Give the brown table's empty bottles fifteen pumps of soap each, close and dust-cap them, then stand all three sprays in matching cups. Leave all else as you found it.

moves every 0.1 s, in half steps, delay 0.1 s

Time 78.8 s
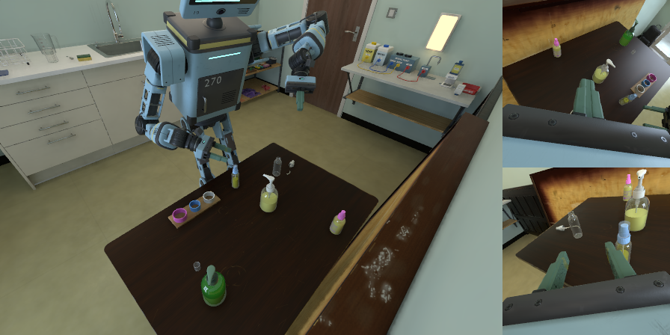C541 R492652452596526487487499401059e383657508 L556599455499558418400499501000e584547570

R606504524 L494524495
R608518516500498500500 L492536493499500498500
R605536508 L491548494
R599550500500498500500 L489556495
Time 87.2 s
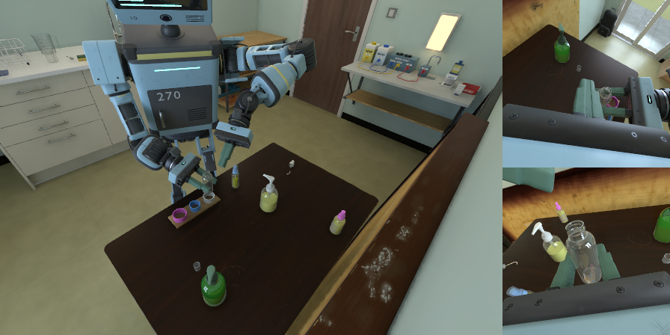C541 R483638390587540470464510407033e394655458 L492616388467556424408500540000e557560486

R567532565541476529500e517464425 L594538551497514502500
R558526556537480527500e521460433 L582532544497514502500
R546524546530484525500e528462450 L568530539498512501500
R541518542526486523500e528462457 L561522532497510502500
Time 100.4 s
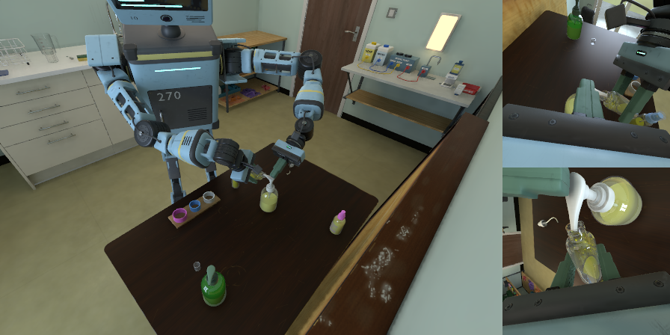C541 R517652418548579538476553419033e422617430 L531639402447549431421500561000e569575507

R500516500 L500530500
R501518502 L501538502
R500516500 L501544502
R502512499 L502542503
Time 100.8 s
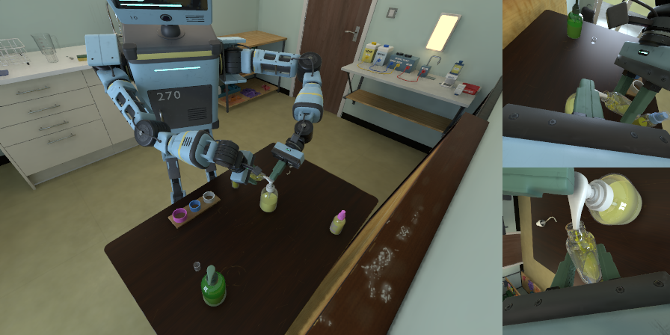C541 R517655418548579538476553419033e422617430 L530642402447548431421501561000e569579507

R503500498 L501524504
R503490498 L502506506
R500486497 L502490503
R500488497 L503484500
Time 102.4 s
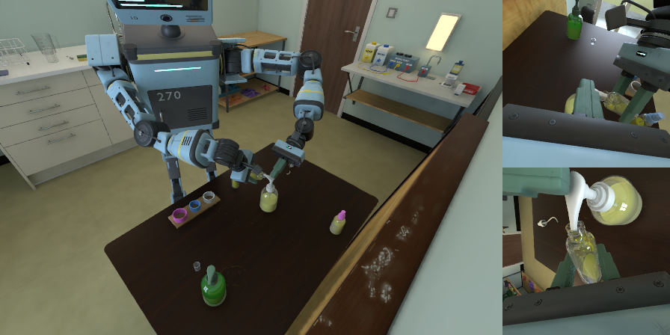C541 R517653418548579538476553419033e421616430 L531639402447549431421500561000e569575507

R500512500 L500530500
R500516500 L500536503
R502516499 L502542503
R502512499 L502542503
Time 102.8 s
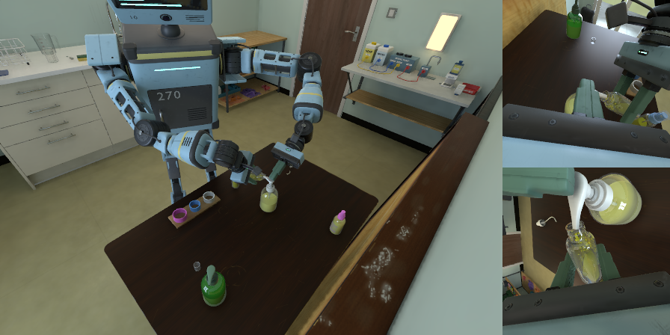C541 R517655418549579538476553419033e422617430 L530642402446548431421501562000e569579507

R502500499 L502524503
R503490498 L504504505
R503484498 L504490505
R502486499e501502502 L501486502
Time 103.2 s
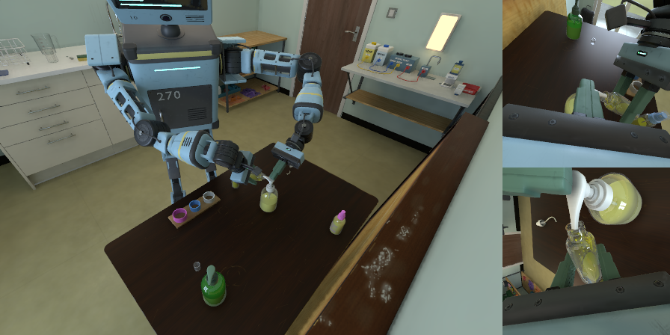C541 R517654418548579538476554419033e421617430 L531640402446548431421500561000e569577508

R500496497e501504504 L500500500
R500506500e501502504 L500518500
R500512500 L500530500
R500516500 L501536502
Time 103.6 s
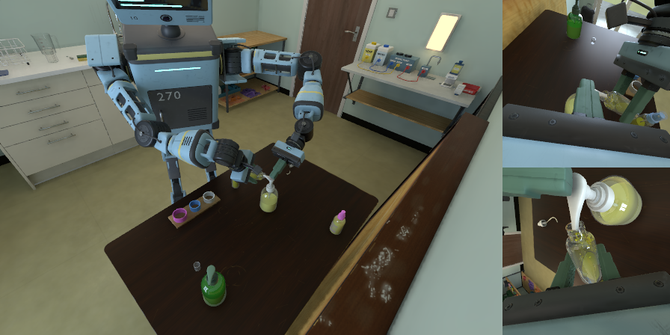C541 R517654418549579538476553419033e422617430 L530640402447549431421500561000e569577507

R500516500 L502542503
R502510499 L502546503
R503506498 L502542503
hold
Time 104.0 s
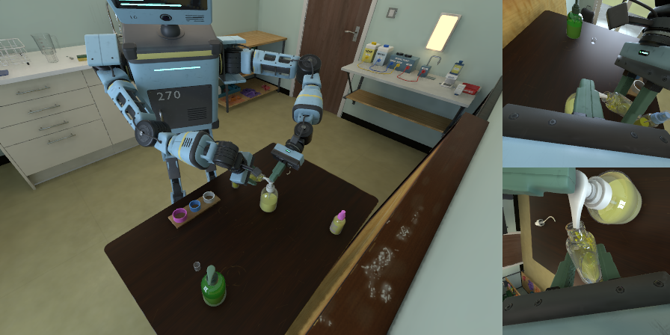C541 R517656418549579538476554419033e422617431 L530643402446547430421501562000e569580507

hold
hold
hold
hold
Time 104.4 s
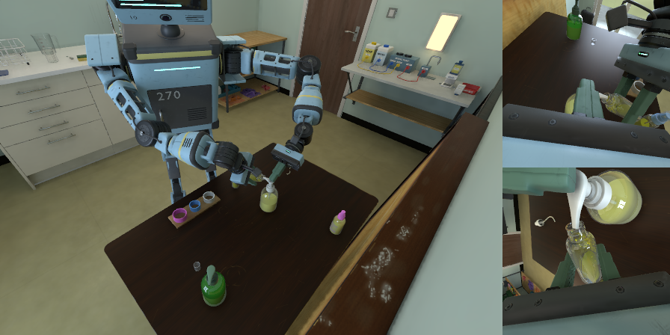C541 R517656418549579538476554419033e422618431 L530643401446547430421501561000e569581507

R504502495
hold
R505500496
hold
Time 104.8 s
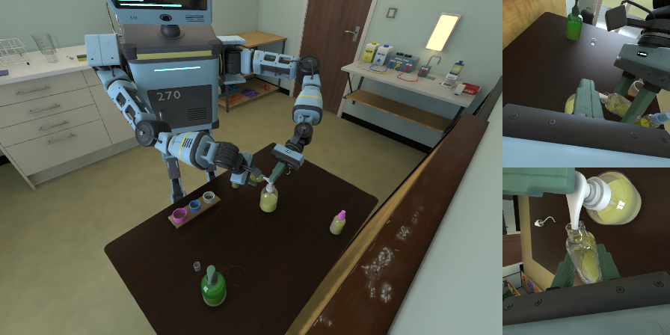C541 R517656418549579538476554419033e422617431 L530643401446546430421501561000e569581507

hold
hold
hold
hold
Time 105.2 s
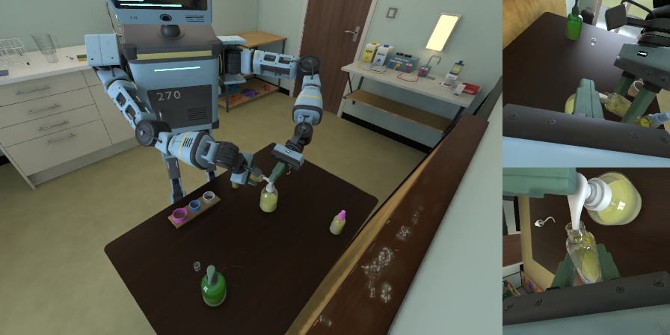C541 R517656418549579538476553419033e422617431 L530643402446546430421501561000e569581507

hold
hold
R502496496 L504520505e497482490
R502488496 L504502505
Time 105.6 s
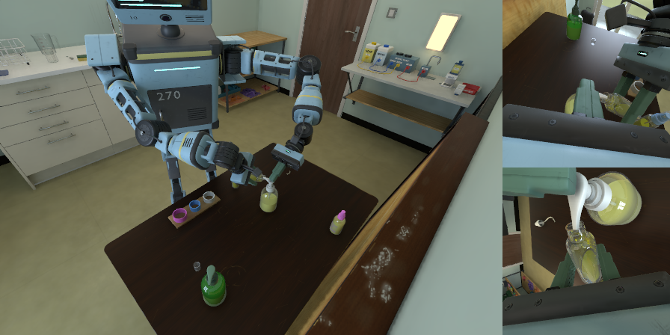C541 R517655418549579538476554419033e422617431 L530642402446547430421501561000e569579507

R503484498 L502490503
R502486499 L502486503
R500496500 L501500502
R500508500 L500518500
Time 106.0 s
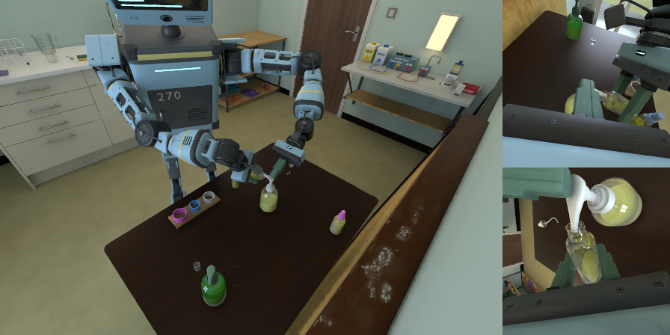C541 R518652418549579538476553419033e422617430 L531639402447549431421500561000e569575507

R500514500 L500530500
R500516500 L501538502
R500516500 L501542502
R502512499 L502542503
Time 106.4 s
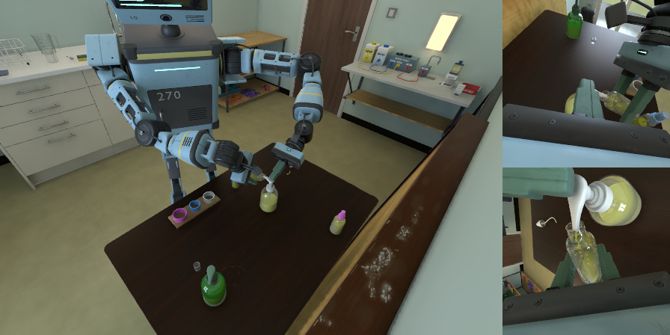C541 R517655418549579538476553419033e422617431 L530642402446548431421501562000e569578507

R503502498 L502526503
R503492498 L504504505
R503486498 L504490505
R500486497 L502486503
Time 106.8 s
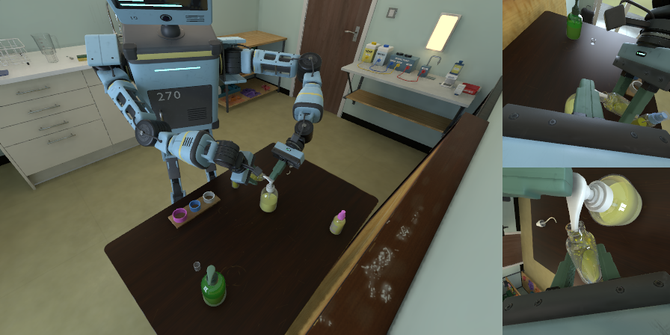C541 R518654418549579538476553419033e422617430 L531640402446549431421500561000e569577507

R500496500 L500500500
R500506500 L499518498
R500514500 L500530500
R500516500 L501536502
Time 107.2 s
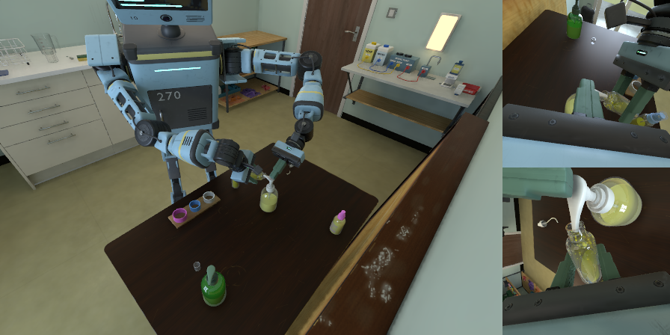C541 R518654418549579538476553419033e422616430 L530640402447549431421500561000e569577507

R500514500 L502542503
R502510499 L502544503
R503502498 L502524503
R503492498 L502504503e498478494
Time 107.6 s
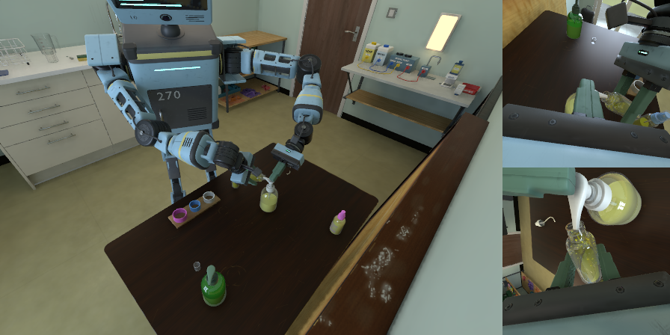C541 R517655418548579538476554419033e422617431 L530642402446547430421501562000e569579507

R502484496 L502490503
R500486497 L501484502
R502496499 L501500502
R500506500 L500518500
